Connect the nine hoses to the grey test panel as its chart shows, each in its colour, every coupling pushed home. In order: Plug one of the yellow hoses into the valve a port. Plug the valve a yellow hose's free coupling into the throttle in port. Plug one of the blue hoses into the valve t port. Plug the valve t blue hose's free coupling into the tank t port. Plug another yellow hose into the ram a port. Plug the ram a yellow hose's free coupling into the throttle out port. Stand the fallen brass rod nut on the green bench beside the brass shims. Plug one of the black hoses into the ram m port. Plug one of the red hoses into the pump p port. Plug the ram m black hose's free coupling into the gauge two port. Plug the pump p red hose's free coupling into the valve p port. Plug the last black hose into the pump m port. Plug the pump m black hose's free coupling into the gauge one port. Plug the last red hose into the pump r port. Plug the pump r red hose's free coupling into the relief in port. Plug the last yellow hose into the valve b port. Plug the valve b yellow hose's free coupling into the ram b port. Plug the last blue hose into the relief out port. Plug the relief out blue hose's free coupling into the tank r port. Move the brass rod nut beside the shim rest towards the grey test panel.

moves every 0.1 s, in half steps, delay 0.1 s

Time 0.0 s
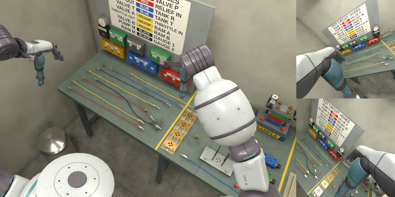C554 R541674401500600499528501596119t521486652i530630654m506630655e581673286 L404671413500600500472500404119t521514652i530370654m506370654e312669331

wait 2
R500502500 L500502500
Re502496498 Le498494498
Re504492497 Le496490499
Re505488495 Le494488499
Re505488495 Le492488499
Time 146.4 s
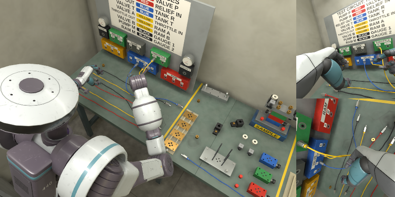C554 R478777492447533578543590492016t521533653i523584655m508554592e520786355 L430767487544579543493551414036t522470653i534414655m509413654e345805367

hold
R502500498
R502500498 L502500500
hold
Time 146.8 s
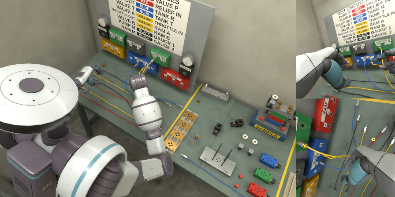C554 R478777492447533578543590492016t521533653i523584655m508554592e520786355 L430767487544579543493551414037t522471653i534414654m509413654e345805367

hold
hold
hold
R502498498
R512496484500496498500 L505498505497496494500e500500510
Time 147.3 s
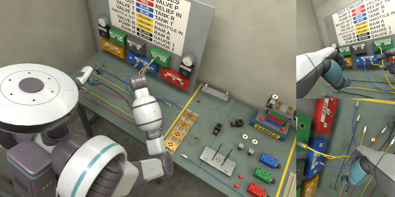C554 R478777492447533578543590492016t521533653i523584655m508554592e520786355 L430767487544579543493551414037t522471653i534414654m509413654e345805367

R523492468500492498500 L512498510494490487500e501500518
R538488447502486498500 L519498517489484480500e508502525
R547484430502480498500 L524498522486480474500e517504530
R554482420502478498500 L526496524485478472500e522504533
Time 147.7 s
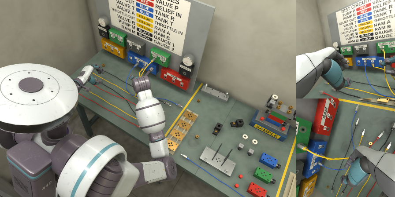C554 R481776487444533576544589493016t521533653i523584655m508554592e525786349 L431767488547577543501548412037t522471653i534414654m509413654e346805370

R554482420502476498500 L526498524485478472500e522504533
R554482418501476496500 L524498524485478472500e522504535
R554480418499476496500 L524498524485478472500e522502537
R554482418500476498500 L526498524486478474500e522502539
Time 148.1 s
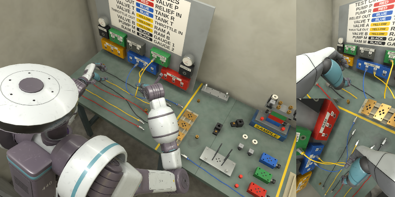C554 R493771468432534565547588503016t521533653i523584655m508554592e538782333 L438766494558570543527533410037t522471653i534414654m509413654e350806378

R554482420502476498500 L526498524486478474500e528502536
R552484423502478498500 L526500524485478472500e541504528
R549482429500480498500 L526498524485478472500e537502530
R537486443500482498500 L528498524485478472500e529498540
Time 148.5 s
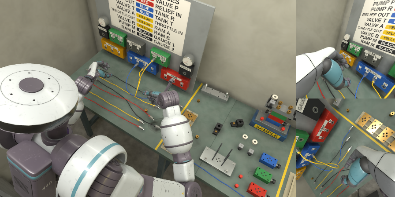C554 R504768451424535554548587512016t522533653i523584655m508554592e549775317 L444765500564562546547516413037t522471653i534414654m509413654e356807385

R527490463500488498500 L526498526485478472500e520494547
R511496482500494500500 L526500524483478472500e531496540
R503498495 L526500524483478472500e538496536
L528500524485478472500e533494541
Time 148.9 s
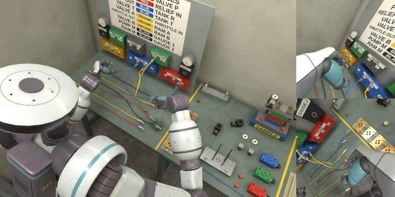C554 R510765442420536548548586516016t522533653i523584655m508554592e553770308 L449764505568553550560498420037t522471653i534414654m509413654e362806393

L528498524486478474500e527492544
L526498524484478474500e539492538
L526498524483478472500e535490539
L528502522485478472500e523488545
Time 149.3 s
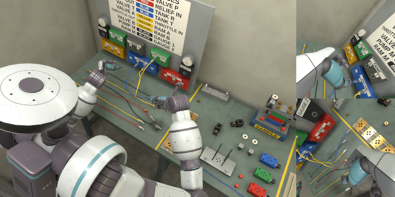C554 R510765442419536547548587516016t522533653i523584655m508554592e553770308 L455764510570545556570476433037t522471653i534414654m509413654e370805402

L526502520485478472500e526490534
L521508517485480470500e520492525
L518512513485484468500e514496512
L510524511487488468500e493500505
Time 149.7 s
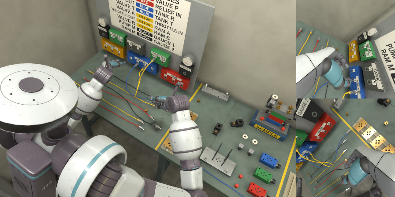C554 R510765442419536547548587516016t522533653i523584655m508554592e553770308 L460764515569536563572453448037t522471653i534414654m509413654e375803409

L507528507488488465500e490504489
L503536504488490465500e499512466
L507538503488492465500e510514452
L519552515491494471500e518512459
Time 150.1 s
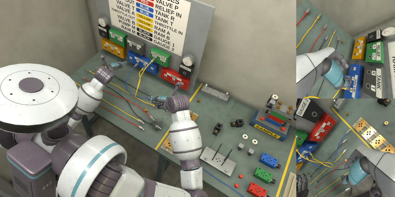C554 R510765442419536547548587516016t522533653i523584655m508554592e553771308 L463769518570523568560430462037t522471653i534414654m509413654e375804406

L531560529494496477500e526508474
L539562540496496486500e529502493
L542554544e530496509
L537540539e525494516
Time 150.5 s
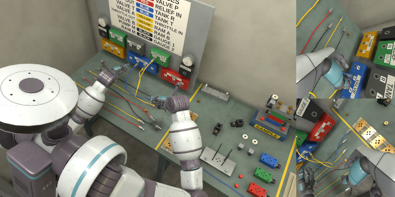C554 R510765441419536547547587516016t522533653i523584655m508554592e553771308 L468781523571514569548418468037t522471653i534414654m509413654e379805400

L527532528
L515516516
hold
hold
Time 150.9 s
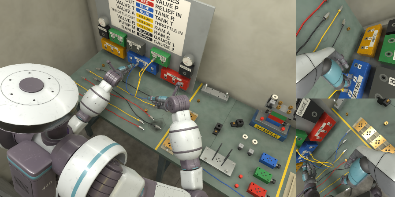C554 R510765442419536547547587516016t522533653i523584655m508554592e553771308 L474788530571514570547418468037t522471653i534414654m509413654e384804403

hold
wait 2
R500502500
R498502500 L500500502
hold
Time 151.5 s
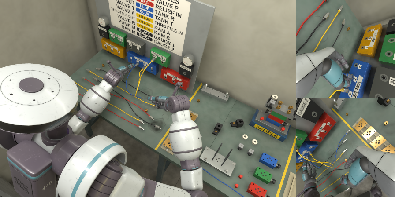C554 R510766442419536547548587516016t522533653i523584655m508554592e553771308 L474788530571514570548418468037t522471653i534414654m509413654e384804403

hold
hold
L512508500497502496500
L525516504495502493500
L530516509
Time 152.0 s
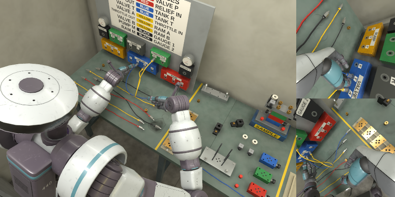C554 R510766442419536547548587516016t522533653i523584655m508554592e553771308 L476789530571513569546417468037t522471653i534414654m509413654e384804403

L525508514
L514504510
L505502503
R500500500
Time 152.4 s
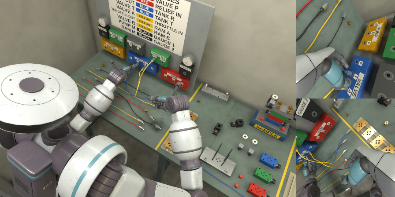C554 R510766442419536547547587516016t522533653i523584655m508554592e553771308 L480791532572513569545416469037t522471653i534414654m509413654e389804404

hold
Lt500499500i500501500m500501500
Lt500495500i500505500m500504500
hold
Lt500496500i500505500m500504500
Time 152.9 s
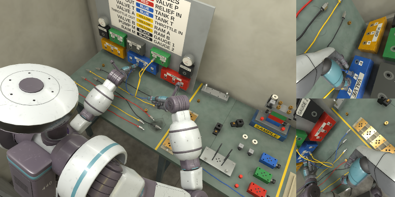C554 R510766442419536547547587516016t522533653i523584655m508554592e553771308 L480791532572513569545416469036t522470653i534414655m509414654e389804404

Lt500496500i500505500m500504500
Li500505500m500504500
Lt500497500i500505500m500504500
Lt499496500i500505500m500504500
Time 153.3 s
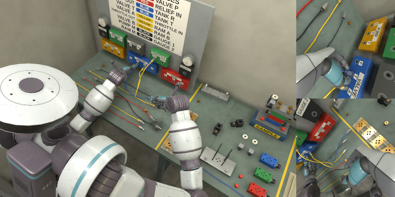C554 R510766442419536547547587516016t522533653i523584655m508554592e553771308 L480791532572513569545416469023t522464653i534422655m509420654e389804404

Li500505500m500504500
Lt500496500i500506500m500504500
Lt500496500i500506500m500504500
Lt500496500i500506499m500504500
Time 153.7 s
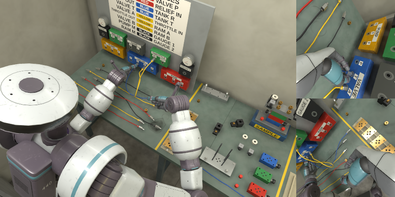C554 R510766442419536547547587516016t522533653i523584655m508554592e553771308 L480791532572513569545416469015t521461653i534426655m509424654e389804404

Lt500496500i500507499m500505500
Lt500496500m500505500
Lt500496500m500505500
Lt500496500i499502500m500499500
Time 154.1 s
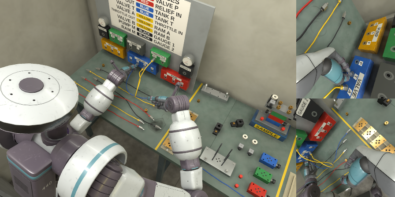C554 R510766442419536547547587516016t522533653i523584655m508554592e553771308 L480791532572513569545416469004t522456653i534433655m509429654e389804404

Lt500499500i499500500m500501500
Lt501488496i498506498m500507497
Lt503476490i497513494m499514493
Lt503475489i497513494
Lt502476490m499512494
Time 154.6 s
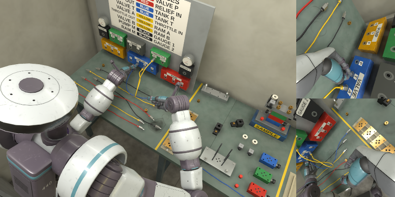C554 R510766442419536547548587516016t522533653i523584655m508554592e553771308 L480791532571513569545416469000t522451653i534435654m509432654e389804404

Lt502476489i495515494m499509496
Lt503475488i495517493m499508496
L504500501t503474488e495498507
L507502503t503479491i496515494m500505498
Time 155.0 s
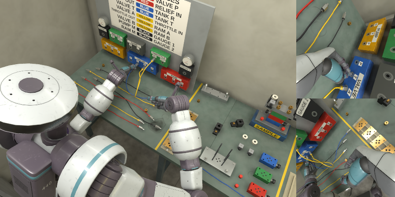C554 R510766442419536547548587516016t522533653i523584655m508554592e553771308 L480791532571513569545416469000t522445650i534435655m508440650e389804404

L505502505t502484493i496512495m500504499
L507502507500500502500t502489496i497510496m500502500
L509502509506500511500t501493498i497508497m500500501
L509502509511502518500t501497499i498506498m500498502
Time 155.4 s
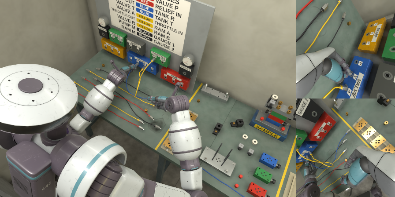C554 R510765441419536547548586516016t522533653i523584655m508554592e553771308 L480790532571513569545416469000t522444650i534436655m508441650e389803405

L509502509516502522500t501497499
L512504510513500518500t501495499e498496514
L510504513500500502500t501494498i498506498
L510504515487500484500t501492498i498506498m501498502
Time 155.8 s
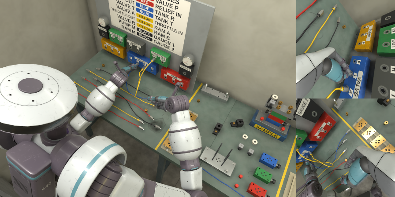C554 R510765441419536547548586516016t522533653i523584655m508554592e553771308 L481790533569516570556427462000t521446651i534437655m508441650e388803406

L511506517482500475500t502491497i498507497m501499501
L511506517481500473500t502490496
L511506517482502475500t502489496i497508497m500499501e509496509
L513504518487502480500t502488495m500500501e506494513
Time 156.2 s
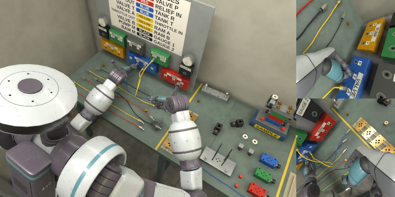C554 R510765441419536547548586516016t522533653i523584655m508554592e553771308 L481790533571513569544415470000t521446652i534438654m508442650e390803405

L515504518500502498500t502487495i497508497
L517504516511500518500t502486495i497509497
L514504512517500528500t502486494i497510496m500500501
L516504514516500522500t501484494
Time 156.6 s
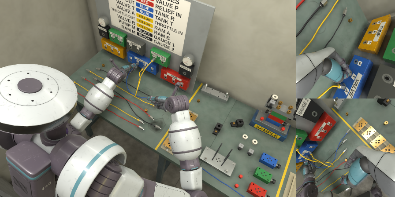C554 R510765441419536547548586516016t522533653i523584655m508554592e553771308 L481790534572512569542414471000t522446652i534438655m508443649e390803406

L515506516503502504500t501483493m500500501e503494516
L513506518492502489500t502482493i496511495m500500501e506494515
L513506518492502489500
Lt502481492m500501501
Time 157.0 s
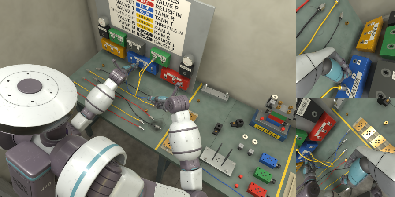C554 R510765441419536547548586516016t522533653i523584655m508554592e553771308 L481790534571514569546417468000t522446652i534438655m507444649e390802407

Lt502480491i496512495
L515506516500500500500t502479491m500502500
Li496513495
Lt503478490i496513494
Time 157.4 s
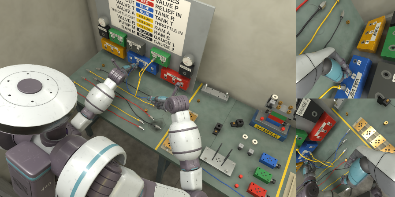C554 R510765441419536547548586516016t522533653i523584655m508554592e553771308 L481790534571513569545416469000t522446652i534438655m507444649e390802407

L513506516t503477490i496514494m500503500
L510506511t503476489m500503499
L505506505t503475489
L502506500t503475488i495514493m500504498
L499506496t503474488i494515493
